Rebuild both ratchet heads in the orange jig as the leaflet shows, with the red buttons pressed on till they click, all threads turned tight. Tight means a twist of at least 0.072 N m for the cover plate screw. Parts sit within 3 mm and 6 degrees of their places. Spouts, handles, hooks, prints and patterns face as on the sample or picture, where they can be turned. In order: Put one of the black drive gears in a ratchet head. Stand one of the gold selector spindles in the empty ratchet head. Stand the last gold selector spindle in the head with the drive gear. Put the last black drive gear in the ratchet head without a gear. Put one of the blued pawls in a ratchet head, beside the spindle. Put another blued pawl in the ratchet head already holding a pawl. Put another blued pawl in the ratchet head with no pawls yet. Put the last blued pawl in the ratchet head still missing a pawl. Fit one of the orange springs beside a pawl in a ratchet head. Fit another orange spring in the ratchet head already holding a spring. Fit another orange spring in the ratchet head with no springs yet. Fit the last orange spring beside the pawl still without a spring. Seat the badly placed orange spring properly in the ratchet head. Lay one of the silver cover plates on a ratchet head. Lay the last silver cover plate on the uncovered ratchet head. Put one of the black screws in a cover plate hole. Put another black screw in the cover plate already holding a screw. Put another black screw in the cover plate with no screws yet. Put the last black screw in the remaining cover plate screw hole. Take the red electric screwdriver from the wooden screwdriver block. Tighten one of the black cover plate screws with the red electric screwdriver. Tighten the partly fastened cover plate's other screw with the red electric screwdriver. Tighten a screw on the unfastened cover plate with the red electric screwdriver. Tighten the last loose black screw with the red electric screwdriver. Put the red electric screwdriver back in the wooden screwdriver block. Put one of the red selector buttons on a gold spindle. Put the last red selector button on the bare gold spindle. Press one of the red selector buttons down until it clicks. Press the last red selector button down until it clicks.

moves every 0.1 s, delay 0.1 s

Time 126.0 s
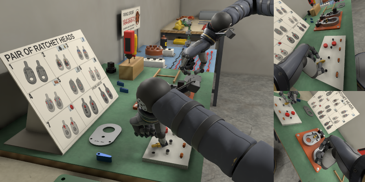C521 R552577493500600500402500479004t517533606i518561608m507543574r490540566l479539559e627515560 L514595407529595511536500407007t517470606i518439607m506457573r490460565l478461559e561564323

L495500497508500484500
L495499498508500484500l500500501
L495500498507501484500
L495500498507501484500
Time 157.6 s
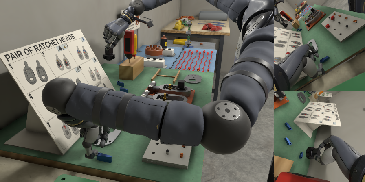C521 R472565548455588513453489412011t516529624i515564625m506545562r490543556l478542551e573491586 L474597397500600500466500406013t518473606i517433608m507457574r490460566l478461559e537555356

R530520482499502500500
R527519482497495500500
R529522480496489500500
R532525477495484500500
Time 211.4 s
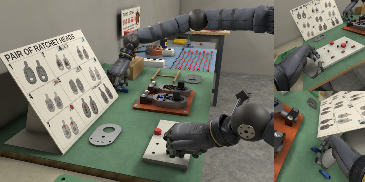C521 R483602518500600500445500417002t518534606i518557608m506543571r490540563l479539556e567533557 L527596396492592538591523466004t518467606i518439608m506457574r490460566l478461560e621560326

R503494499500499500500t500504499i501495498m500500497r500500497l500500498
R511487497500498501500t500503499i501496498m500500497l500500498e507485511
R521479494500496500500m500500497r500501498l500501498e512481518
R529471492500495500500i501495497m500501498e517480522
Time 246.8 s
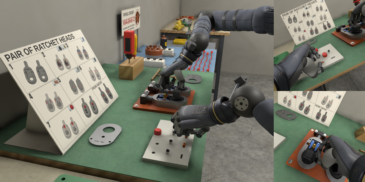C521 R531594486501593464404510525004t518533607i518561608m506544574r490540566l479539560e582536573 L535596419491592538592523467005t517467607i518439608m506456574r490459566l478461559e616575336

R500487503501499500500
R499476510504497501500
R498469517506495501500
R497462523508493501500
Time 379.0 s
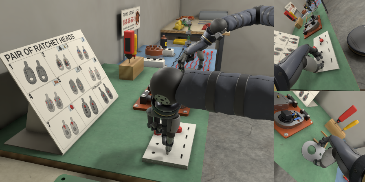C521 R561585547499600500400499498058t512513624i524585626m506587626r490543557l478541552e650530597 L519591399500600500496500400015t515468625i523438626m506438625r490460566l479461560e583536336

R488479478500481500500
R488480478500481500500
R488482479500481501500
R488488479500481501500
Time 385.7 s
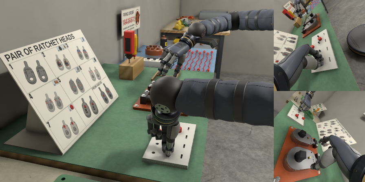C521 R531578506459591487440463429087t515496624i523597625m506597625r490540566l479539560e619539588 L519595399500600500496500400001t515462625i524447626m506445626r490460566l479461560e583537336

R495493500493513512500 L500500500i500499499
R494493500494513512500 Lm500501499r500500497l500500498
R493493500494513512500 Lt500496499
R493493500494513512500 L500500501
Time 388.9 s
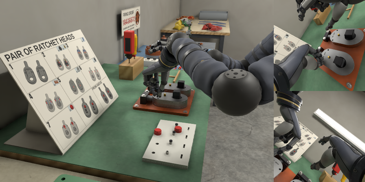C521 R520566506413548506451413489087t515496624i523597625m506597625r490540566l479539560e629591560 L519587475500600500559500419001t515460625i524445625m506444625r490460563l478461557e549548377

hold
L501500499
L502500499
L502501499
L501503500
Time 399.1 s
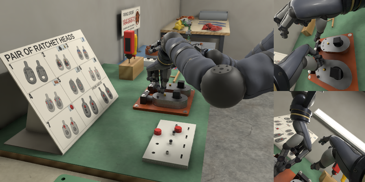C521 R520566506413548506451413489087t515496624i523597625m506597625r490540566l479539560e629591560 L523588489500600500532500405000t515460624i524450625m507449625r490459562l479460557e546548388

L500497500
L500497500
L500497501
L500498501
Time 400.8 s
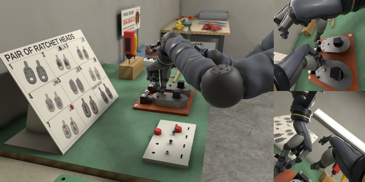C521 R520566506413548506451413489087t515496624i523597625m506597625r490540566l479539560e629591560 L523589489500600500532500405000t515460624i524450625m507449625r490459562l479460557e546549388

hold
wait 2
L500500501
hold
hold
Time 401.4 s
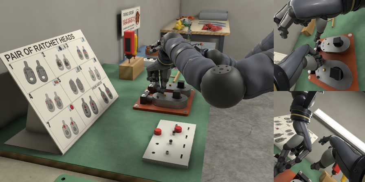C521 R520566506413548506451413489087t515496624i523597625m506597625r490540566l479539560e629591560 L523589489500600500532500405000t515460624i524450625m507449625r490459562l479460557e546549388

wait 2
Lt501500500i500498500m500498500r500500502l500501501
Lt500502500i500496500m500496500l500500502
Li500495500m500495500l500500502
Lt500502500i500495500r500500502l500500502
Lt500502500i500497500
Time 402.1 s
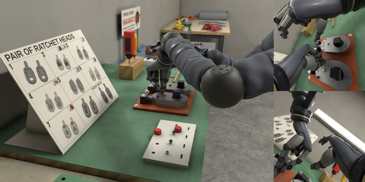C521 R520566506413548506451413489087t515496624i523597625m506597625r490540566l479539560e629591560 L523589489500600500532500405001t515461624i524446625m507445625r490459564l479460559e546549388

Li500499500r500501501
Lr500501501
hold
hold
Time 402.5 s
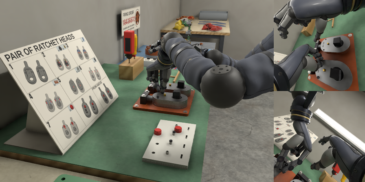C521 R520566506413548506451413489087t515496624i523597625m506597625r490540566l479539560e629591560 L523589489500600500532500405004t515462624i524444625m507444625r490460566l478461560e546549388

Lt500501501
hold
L500499500
L500497500t501501500
L500495500t501500500
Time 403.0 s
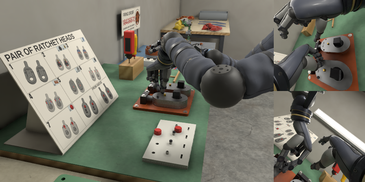C521 R520566506413548506451413489087t515496624i523597625m506597625r490540566l479539560e629591560 L523588489500600500532500405005t515463625i524444625m507444625r490460566l478461560e546549388

L500494499
L501495498
L502497495
L503499491
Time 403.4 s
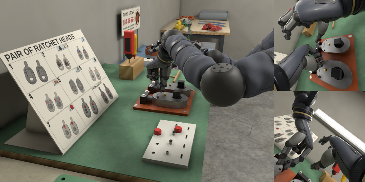C521 R520566506413548506451413489087t515496624i523597625m506597625r490540566l479539560e629591560 L523586488500600500532500405004t516463625i524444625m507444625r490460566l478461560e546548387

L503500488
L504500487
L504499488
L503499488
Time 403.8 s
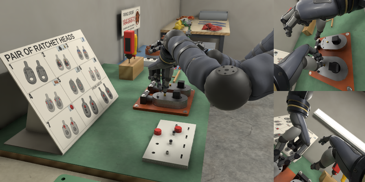C521 R520566506413548506451413489087t515496624i523597625m506597625r490540566l479539560e629591560 L525586483500600500532500405004t516463625i524444625m507444625r490460566l478461560e548548382

L503500489
L502500492
L502501496
L501502498
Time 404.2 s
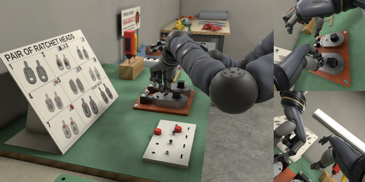C521 R520566506413548506451413489087t515496624i523597625m506597625r490540566l479539560e629591560 L526586479500600500532500405004t516463625i524444625m507444625r490460566l478461560e549548379

L500503500
L500503500
hold
hold
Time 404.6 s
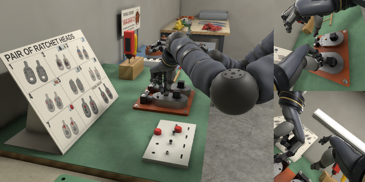C521 R520566506413548506451413489087t515496624i523597625m506597625r490540566l479539560e629591560 L526587479500600500532500405004t516463625i524444625m507444625r490460566l478461560e549548379

hold
L500500500
L500501500
L500502500
L500502500
hold
L500501501
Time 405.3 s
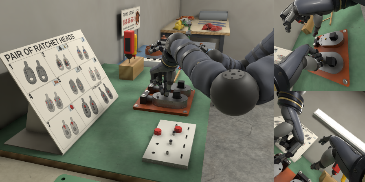C521 R520566506413548506451413489087t515496624i523597625m506597625r490540566l479539560e629591560 L526588479500600500532500405004t516463625i524444625m507444625r490460566l478461560e549548379

Lt499499500
L500501500
Li500501501m499500501
hold
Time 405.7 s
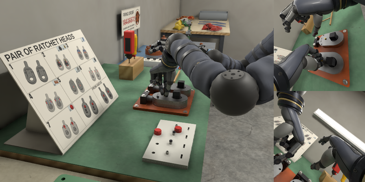C521 R520566506413548506451413489087t515496624i523597625m506597625r490540566l479539560e629591560 L526588479500600500532500405003t515462625i524444625m506444625r490460566l478461560e549549379

Li500501500m500499501
hold
hold
L499500501
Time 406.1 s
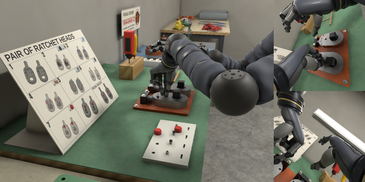C521 R520566506413548506451413489087t515496624i523597625m506597625r490540566l479539560e629591560 L526588479500600500532500405003t515462625i524444626m506444626r490460566l478461560e549549379

L499500502
hold
hold
hold
L500499500i500499500
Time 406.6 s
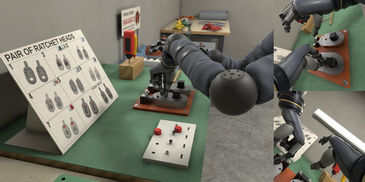C521 R520566506413548506451413489087t515496624i523597625m506597625r490540566l479539560e629591560 L525588480500600500532500405003t515462625i524445625m506444626r490460566l478461560e549549379

L500498501
L500498501m500501500
L499498500
L499497500
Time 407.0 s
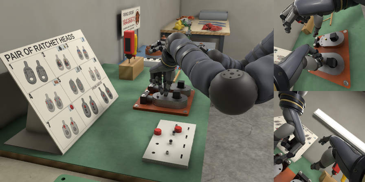C521 R520566506413548506451413489087t515496624i523597625m506597625r490540566l479539560e629591560 L525587480500600500532500405003t515462625i524444625m506444626r490460566l478461560e549548380

L499497500
L500497500
L500498500
L500498500
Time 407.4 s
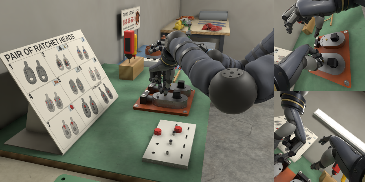C521 R520566506413548506451413489087t515496624i523597625m506597625r490540566l479539560e629591560 L525586480500600500532500405003t515462625i524444625m506444626r490460566l478461560e548548380

L500498500
hold
hold
hold
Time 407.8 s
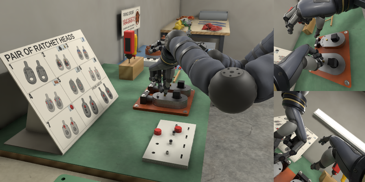C521 R520566506413548506451413489087t515496624i523597625m506597625r490540566l479539560e629591560 L525586480500600500532500405003t515462625i524444625m506444626r490460566l478461560e548548380

L499500501
L497500502
L495500504e497496505
L493500506
L492500507
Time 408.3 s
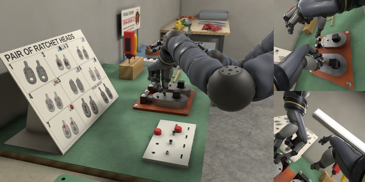C521 R520566506413548506451413489087t515496624i523597625m506597625r490540566l479539560e629591560 L523586482500600500532500405003t515462625i524444625m506444626r490460566l478461560e547547382

L493500506
L496501503
L499503501
L500506500
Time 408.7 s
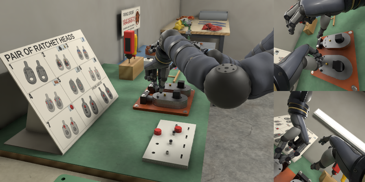C521 R520566506413548506451413489087t515496624i523597625m506597625r490540566l479539560e629591560 L521586483500600500532500405003t515462625i524444625m506444626r490460566l478461560e547547384

L500507500
L500506500
L500503500
L500501500
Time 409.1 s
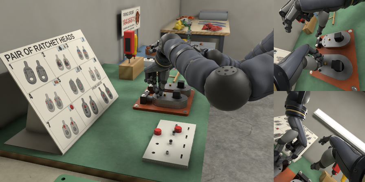C521 R520566506413548506451413489087t515496624i523597625m506597625r490540566l479539560e629591560 L521588484500600500532500405003t515462625i524444625m506445626r490460566l478461560e547548384

hold
hold
Lt501506500i500495500m500495500
Lt501507499m500494499
Lt501508499i500496500
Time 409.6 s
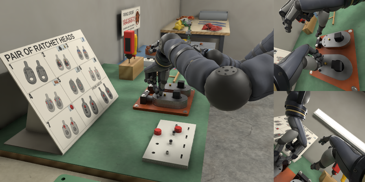C521 R520566506413548506451413489087t515496624i523597625m506597625r490540566l479539560e629591560 L521589484500600500532500405009t515465624i524441625m506441625r490460566l478461560e547548384

Lm500498500
Lt500501500
Lt499498500
L500501500t499498501i500498500
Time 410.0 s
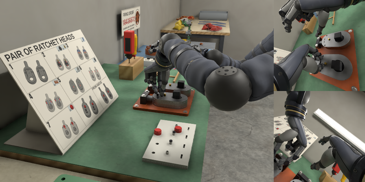C521 R520566506413548506451413489087t515496624i523597625m506597625r490540566l479539560e629591560 L521589484500600500532500405014t515468624i524440625m506439625r490460566l478461560e547548384

hold
hold
L500498500
L500494500i500501500
L500486501
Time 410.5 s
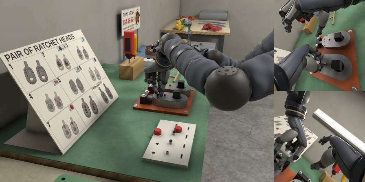C521 R520566506413548506451413489087t515496624i523597625m506597625r490540566l479539560e629591560 L521588483500600499532500405014t515468625i524438625m506439625r490460566l478461560e547548384

L500481500
L501484500
L500489500
hold
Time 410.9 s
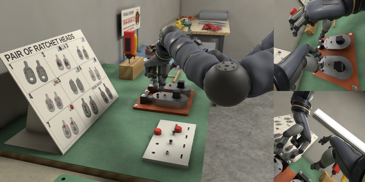C521 R520566506413548506451413489087t515496624i523597625m506597625r490540566l479539560e629591560 L521582483500600500532500405014t515468625i524439625m506439625r490460566l478461560e546545384

hold
hold
Lt500501500i500498501m500501500
Lt500510502i499489503m499507494
Lt500523502i499476503m499518476
